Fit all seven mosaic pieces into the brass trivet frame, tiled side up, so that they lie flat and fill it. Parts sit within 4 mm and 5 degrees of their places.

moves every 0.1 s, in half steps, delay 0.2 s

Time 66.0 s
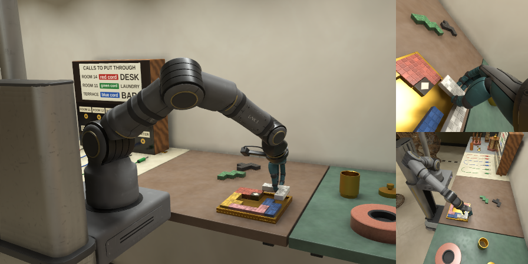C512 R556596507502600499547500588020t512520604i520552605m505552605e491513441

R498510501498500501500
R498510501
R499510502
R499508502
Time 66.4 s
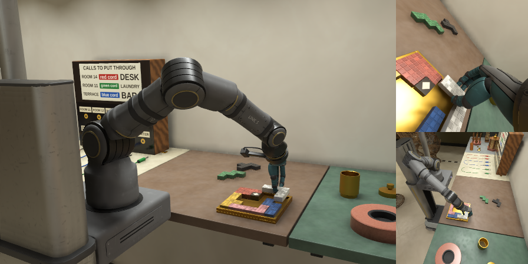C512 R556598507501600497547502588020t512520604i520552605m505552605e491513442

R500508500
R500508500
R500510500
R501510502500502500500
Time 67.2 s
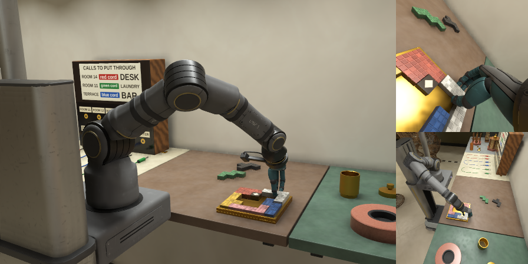C512 R556601507501600498548502588020t512520604i520552605m505552605e492514442

hold
hold
hold
hold
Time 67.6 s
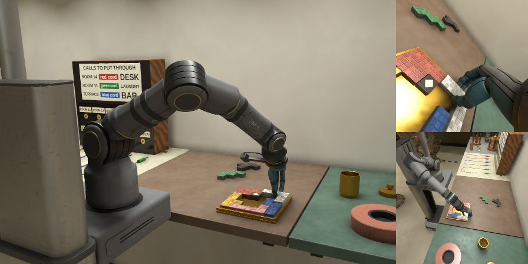C512 R556601507501600498548502588020t512520604i520553605m505553606e492514442

R499500502
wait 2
Rt500512497i499494498m500495498
R499500502t500501500i500499500m500499500
Rt500499500i500501500m500501500
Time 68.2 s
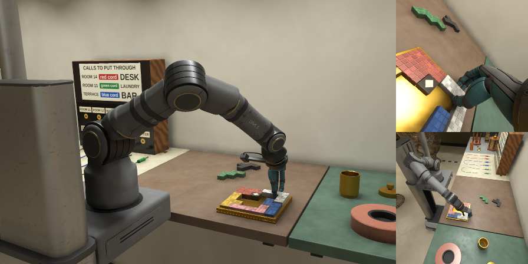C512 R556601507501600498548502588020t512520604i520552605m505553606e492514442

Rt500499500i500502500m500502500
Rt500499500i500503500m500503500
Rt500499500i500504500m500503500
Rt501496500i500508500m500508500
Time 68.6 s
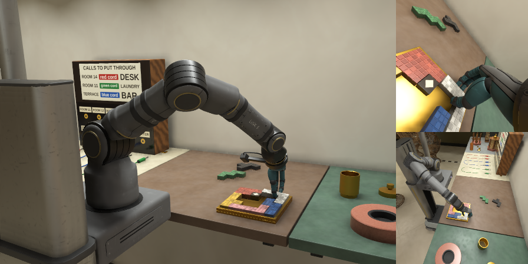C512 R556601507501600498548502588025t512517605i520554605m505555606e492514442

Rt501498500i500509500m500506500
Rt501500500i500504500m500505500
Rt500502500m500501500
Rt500502500
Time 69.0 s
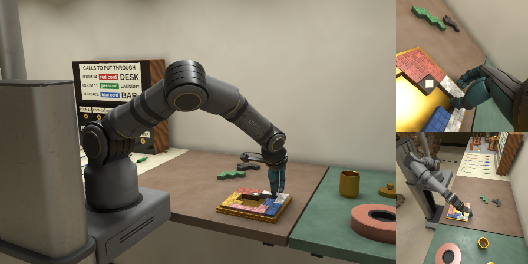C512 R556601507501600497548502588034t512515605i520562605m505562606e492514442

Ri500499500
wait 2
R499490502
R499478502
R499462504501500498500
R499454512503502497500t500498500i500503500m500502500
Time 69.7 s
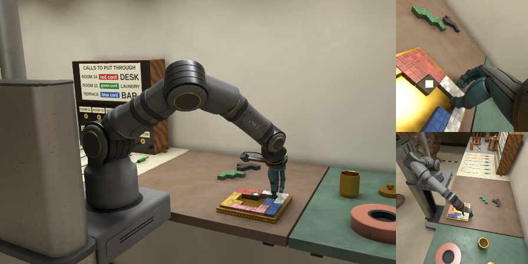C512 R556600507501600498548502588032t512517605i520561605m505561606e492514442

R494456534507506490500t500492500i500508500m500508500
R488466561513510483500t500487500i500513500m500513500
R481484594520514475500t500483500i500516500m500517500
R476494618525518472500t500482500i500518500m500518500
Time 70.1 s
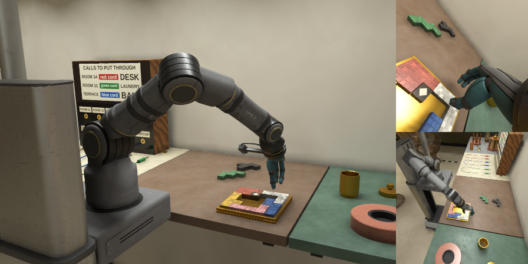C512 R556593511506600501550497586045t512511605i520568606m505569606e489509444

R473500634527520472500t500484498i500514499m500516499
R474498638525522478500i500509498
R476498639519522485500
R479496638512522493500
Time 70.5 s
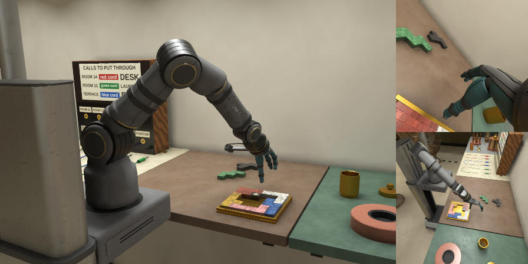C512 R552592535522597514559475577081t512491603i520586605m505589605e488501461

R480496640505520504500i500503499
R480498640499520512500
R481504636492520521500
R481508630488518526500
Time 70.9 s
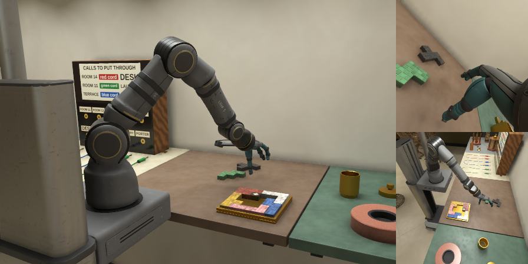C512 R549592555522596515567474570081t512489603i520587605m505590605e484500486

R482512626485516529500
R483516622483516528500
R483518601484512525500
R486518569487508515500
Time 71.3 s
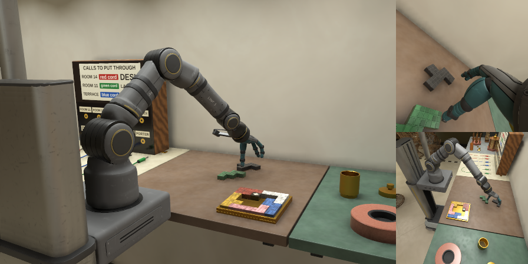C512 R546595575507600506577491563081t512489603i520588605m505590605e473509512

R492514535491504508500
R499508512
hold
hold
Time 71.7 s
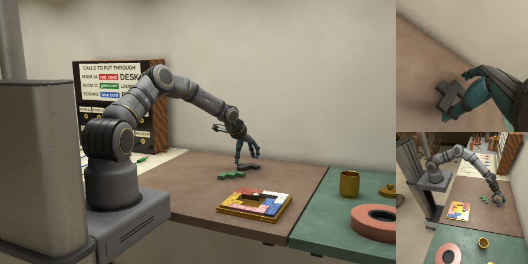C512 R544598584500600500580500561081t512489603i520588605m505590605e469519521

hold
hold
hold
hold
R501500498
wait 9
R501508496
R502516494
R502524494502500501500
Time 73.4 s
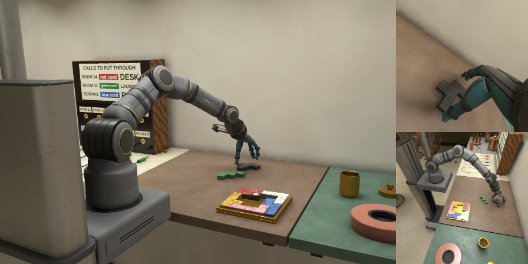C512 R544598584500600500579500561081t512489603i520588605m505590605e469519521

R501524496t500502501i500499500m500498500
R501520498
R500516500
R500510500
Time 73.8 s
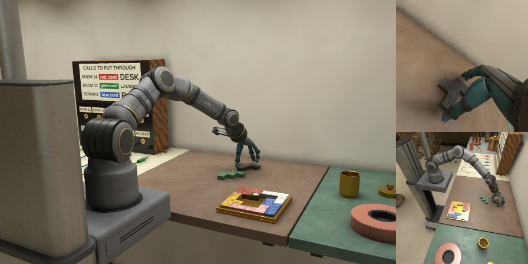C512 R544601583500600500580500561081t512490603i520586605m505589605e470520521

Ri500503499
Ri500504499
Rt500503501m500496500
Rt500505500i500502499m500494500
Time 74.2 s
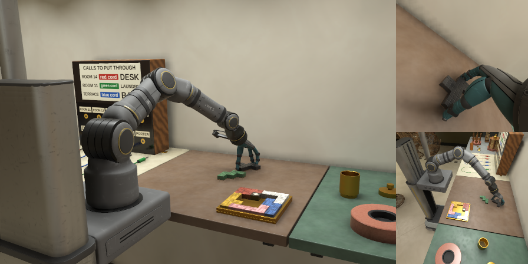C512 R544603583500600501579500561081t512491604i520585606m505588605e471520521

Rm500494501
Rt500505500m500499500
Rt500503501i500497501m500498500
Rt500511502i500493502m500494500
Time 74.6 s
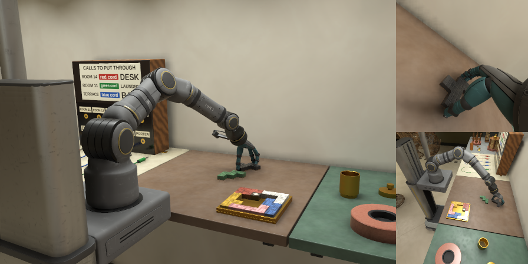C512 R544603583500600500579500561077t513496604i520587605m505583605e471520521

Rt501519502i500489503m500489500
Rt501522501i500490502m500488500
Rm500488500
Rt500521501
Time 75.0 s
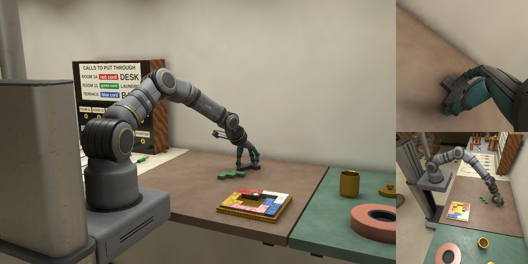C512 R544603583500600501579500561072t513498605i520583606m505583605e471520521

Rm500488500
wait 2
R500490500
R501478498
R501460488500498500500
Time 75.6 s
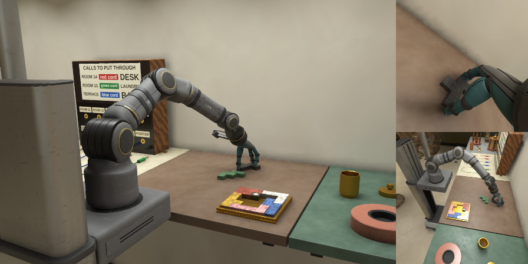C512 R544603583500600500579500561072t512498605i520583606m505583605e471520521

R500448471500496500500
R501450438500492500500
R500458406500488500500
R500474377500484500500
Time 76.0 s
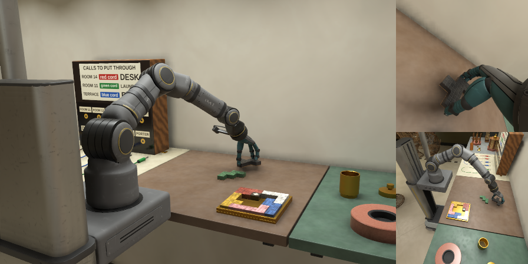C512 R544596579500600500578500562072t513498605i520583606m505583605e470514518

R499486362499480502500
R498494356499478502500
R497498353500478500500
R497498353500478500500
